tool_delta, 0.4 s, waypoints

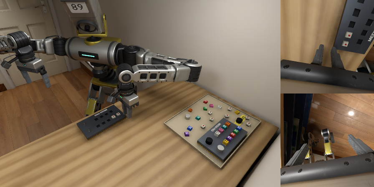R -497 425 663, 0 100 0, -95 0 32, 110. L -59 511 536, 0 100 0, -63 0 77, 21. Base. Camera 563, 0 59 80, 100 0 0

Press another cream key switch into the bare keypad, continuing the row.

R500500500 L397388499500499506500 B500500500
